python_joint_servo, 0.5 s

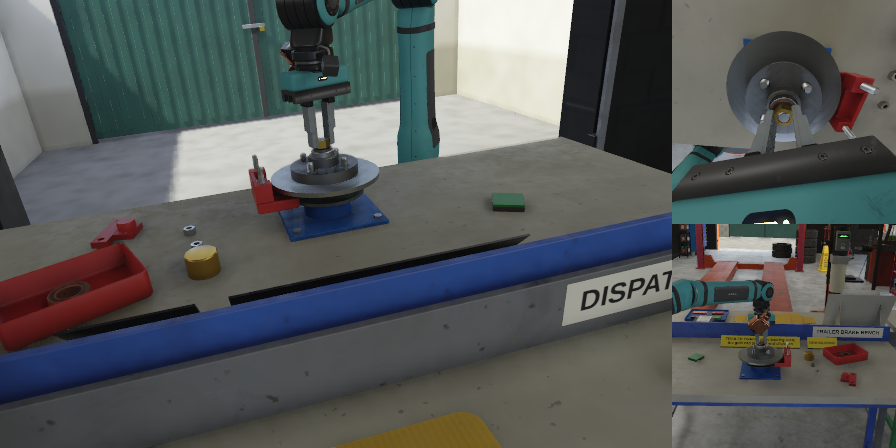R joints 53 -5 102 0 83 120, 388 -439 147, 0 0 -100, 12 -99 0, 23. Camera 1168 -785 371, -82 38 -42, 45 89 -8
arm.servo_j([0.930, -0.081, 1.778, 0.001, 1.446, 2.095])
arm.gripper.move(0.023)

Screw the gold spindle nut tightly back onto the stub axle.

arm.servo_j([0.933, -0.082, 1.778, 0.008, 1.445, 1.900])
arm.gripper.move(0.034)
